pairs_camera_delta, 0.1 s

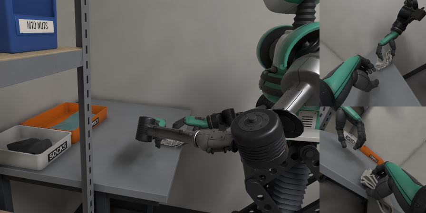R 83 133 1082, -56 75 35, -80 -60 -2, 36, tips 15 21 124, 21 71 125, 4 72 126, -13 72 122, -28 74 109. L 0 126 953, 3 69 72, -19 72 -67, 25, tips 15 -27 124, 21 -67 125, 4 -67 125, -13 -68 121, -28 -70 110. Base. Camera 470, 5 -96 -29

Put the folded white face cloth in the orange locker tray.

R: position x=+2 y=+1 z=+0 grip=-8 thumb thumb_x=+0 thumb_y=+4 thumb_z=+0 index index_x=+0 index_y=-5 index_z=+0 middle middle_x=+0 middle_y=-5 middle_z=+0 ring ring_x=+0 ring_y=-5 ring_z=+0 little little_x=+0 little_y=-5 little_z=+0 | L: grip=+1 thumb thumb_x=-1 thumb_y=+0 thumb_z=+0 index index_x=+0 index_y=+0 index_z=+0 little little_x=+0 little_y=+0 little_z=+0 | base forward=+0 left=+0 turn_left=+0.0
